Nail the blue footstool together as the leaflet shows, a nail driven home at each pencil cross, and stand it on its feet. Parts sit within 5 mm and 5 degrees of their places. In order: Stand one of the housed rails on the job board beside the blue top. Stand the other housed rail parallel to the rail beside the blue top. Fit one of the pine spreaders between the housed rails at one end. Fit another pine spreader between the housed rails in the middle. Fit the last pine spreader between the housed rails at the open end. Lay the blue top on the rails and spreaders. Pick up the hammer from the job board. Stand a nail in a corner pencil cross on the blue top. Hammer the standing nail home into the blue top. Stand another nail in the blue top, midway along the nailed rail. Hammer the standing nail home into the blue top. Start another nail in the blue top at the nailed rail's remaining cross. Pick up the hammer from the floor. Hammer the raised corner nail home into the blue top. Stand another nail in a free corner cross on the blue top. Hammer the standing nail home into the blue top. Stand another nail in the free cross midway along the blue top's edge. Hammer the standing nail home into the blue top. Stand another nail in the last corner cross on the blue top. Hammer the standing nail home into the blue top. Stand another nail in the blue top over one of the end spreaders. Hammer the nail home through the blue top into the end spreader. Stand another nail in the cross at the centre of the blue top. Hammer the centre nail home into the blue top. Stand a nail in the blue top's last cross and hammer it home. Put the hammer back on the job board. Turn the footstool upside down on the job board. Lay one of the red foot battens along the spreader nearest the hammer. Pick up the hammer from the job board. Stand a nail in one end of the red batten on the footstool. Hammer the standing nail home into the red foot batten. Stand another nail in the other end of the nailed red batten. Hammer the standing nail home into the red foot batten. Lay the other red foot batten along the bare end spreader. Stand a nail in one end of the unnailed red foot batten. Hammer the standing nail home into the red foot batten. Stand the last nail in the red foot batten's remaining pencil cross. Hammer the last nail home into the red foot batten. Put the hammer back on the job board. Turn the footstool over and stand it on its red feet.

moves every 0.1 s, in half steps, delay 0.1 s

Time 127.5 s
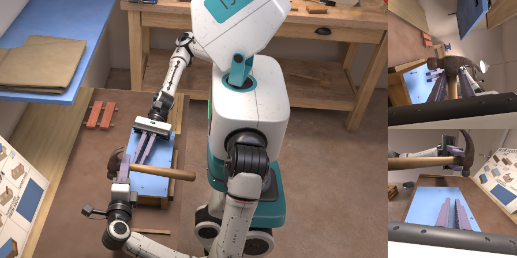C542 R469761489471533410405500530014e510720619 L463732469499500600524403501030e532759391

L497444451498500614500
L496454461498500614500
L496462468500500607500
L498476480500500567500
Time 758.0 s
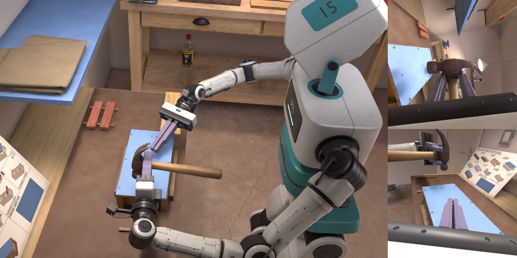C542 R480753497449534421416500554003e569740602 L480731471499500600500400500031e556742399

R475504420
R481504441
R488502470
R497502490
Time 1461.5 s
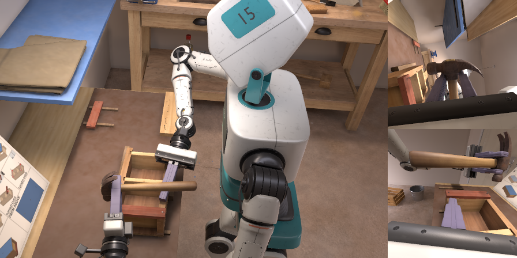C542 R492758453475532408403499526000e506717588 L461722446494474596507403475032e538755368

L493634517474500464500
L485730526453500439500e512484479
L497546505492500488500e504494492
L509358482528498542500e491508511
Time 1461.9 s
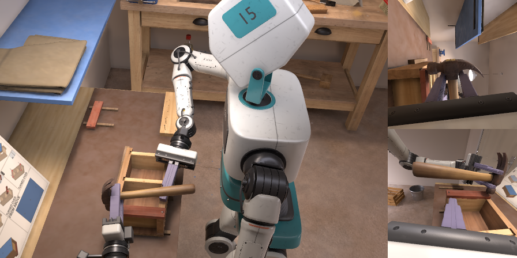C542 R492758454475532408403499526000e506717587 L460742449490490599489401489032e539753366

L507334477537500543500
L508444491508502512500
L493634517471500463500
L483730526453500439500e513486481
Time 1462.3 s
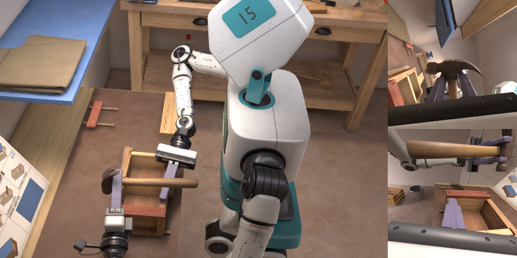C542 R492758454475532408403499526000e506717588 L460734448491484598496401484032e539754367

L497548503494500487500e505498496
L511358482528500542500e493510513
L508334479535500544500e486514517
L506442492508500512500e494498502
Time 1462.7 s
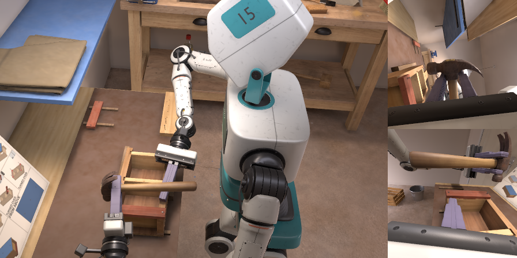C542 R492758453475532408403499526000e506717588 L461722446494474596507403475032e538755368

L493634517474500464500e514488483
L485732526453500439500
L497548503492500488500
L511358482527498540500
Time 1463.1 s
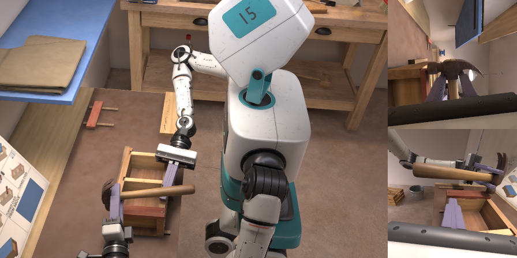C542 R493758454475532408403499526000e506717587 L460742449490490599489401489032e539753366

L508334479537500543500e486512517
L506444492511502513500
L492634515472500465500
L485730526453500439500
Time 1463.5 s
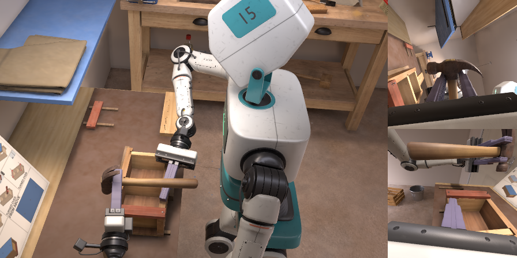C542 R492758454475532408403499526000e506717588 L460734448491484598496401483032e539754367

L497548503492500488500e505496494
L511358482527500540500e492506509
L508334479536500541500e486512515
L506444494511500513500
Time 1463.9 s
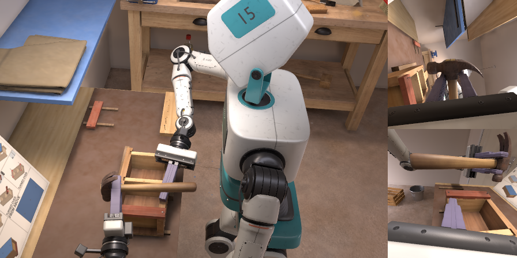C542 R492758453475532408403499526000e506717588 L461722446494474596506403475032e538754368

L493632517472500465500
L485730526453500439500
L497548503492500488500e505496494
L511358482527500540500e492506509
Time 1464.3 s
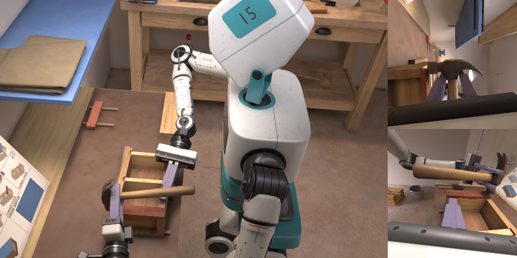C542 R493758453475532408403499526000e506717587 L460742449490490599489401489032e539753366

L508334479535500544500e486512515
L506444492509500514500e492500502
L493632517474500464500e514488485
L485730526453500439500e512484479
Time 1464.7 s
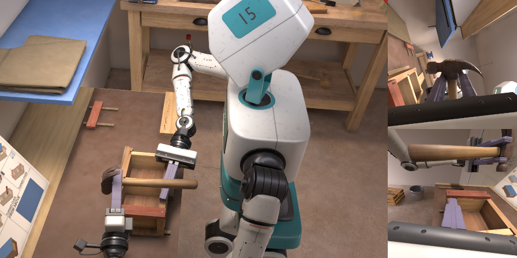C542 R492758454475532408403499526000e506717588 L460734448491484598496401484032e539753366

L497548503492500488500e505498496
L509366482523500539500e494506508
L509376482506502534500
L513492496463500503500
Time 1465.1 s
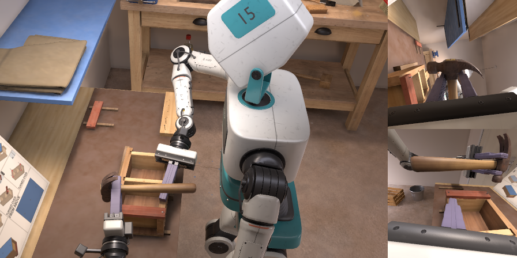C542 R492758453475532408403499526000e506717588 L461726447493484598504401484032e538752365

L509542501463498491500
hold
hold
hold
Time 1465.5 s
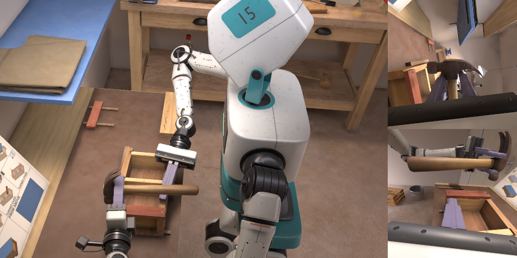C542 R492758453475532408403499526000e506717588 L462732447492500600500400500032e539746360

L499454498529502505500
L498418494552502511500
L498440494538502507500
L498502501509500495500
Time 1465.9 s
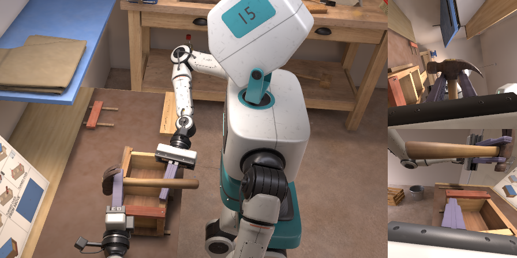C542 R492758453475532408403499526000e506717588 L462721446493476597505403476032e538753367

L489644518471500463500e513486481
L486732528452500440500e507480477
L497548503492500488500e505496494
L509358481527498540500e495510512
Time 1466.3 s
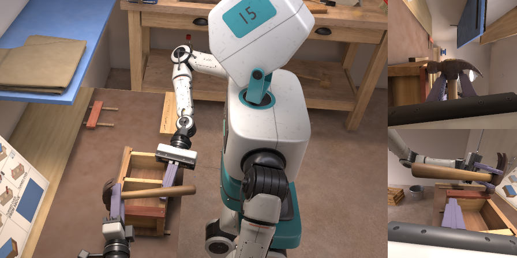C542 R492758453475532408403499526000e506717587 L461742449490492599486401491032e540751364

L508334479534500542500e488514516
L508446493508500512500e494500502
L493634517472500465500e512488484
L483732526453500439500e507484481
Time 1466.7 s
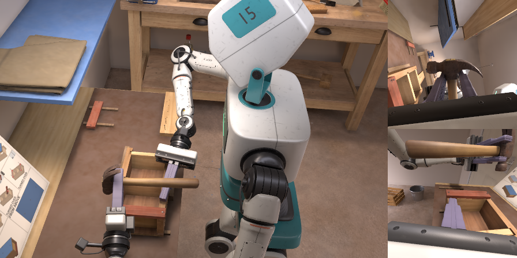C542 R492758454475532408403499526000e506717588 L461733448491486599493401486032e539752365

L497548503492500488500e503498497
L507358477527498540500e497510509
L507332475536500541500e490514516
L506444494511500513500e495500504
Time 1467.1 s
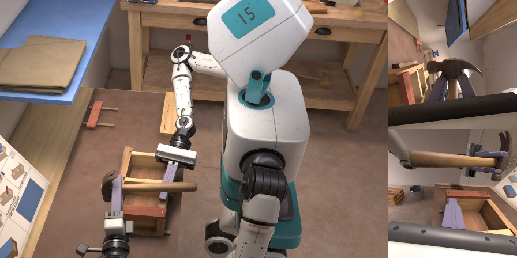C542 R492758453475532408403499526000e506717588 L461722446493477597503403477031e538753366

L493632519474500464500e512488486
L485730526453500439500e507484481
L496548501492500488500e503498497
L509358481526498542500e495510512
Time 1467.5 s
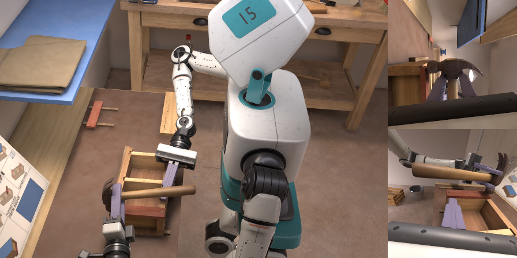C542 R493758453475532408403499526000e506717587 L461742449490492599486401491030e540751364

L506332479535500544500e488514516
L506444492508500512500
L492632515473500462500
L485730526453500439500e507484481
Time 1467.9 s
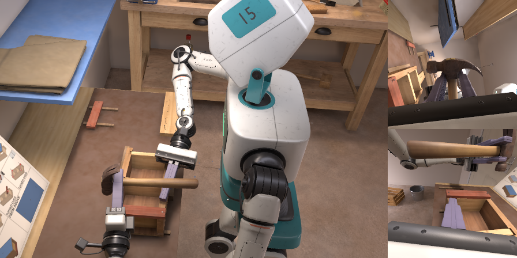C542 R492758453475532408403499526000e506717588 L461734448491486599493401486030e540752365

L497548505492500488500e503494495
L509358481528498542500e495508510
L505332477535500544500e488514516
L506444492508500512500e494500502
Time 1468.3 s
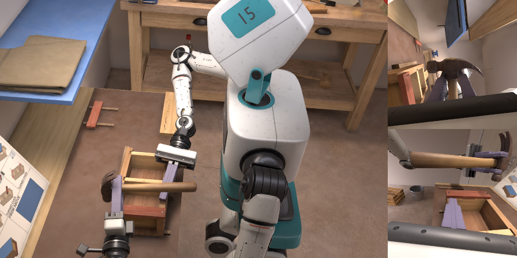C542 R492758453475532408403499526000e506717588 L461722447493476597504403477031e538753366

L493632517472500465500e510488484
L485730526453500439500e507484481
L497546503492500488500e503498497
L510358480527498540500e495510512
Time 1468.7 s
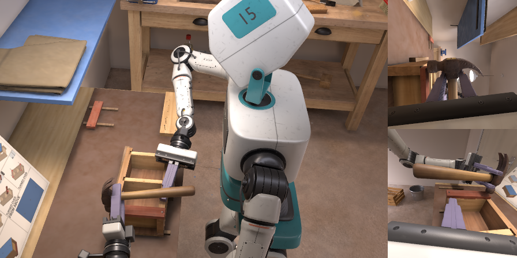C542 R492758453475532408403499526000e506717587 L461742449490492599486401491030e540751364

L506332479537500543500e488512516
L506444494509502514500e492498502
L493632517472500465500e510488484
L485730526453500439500e509484481
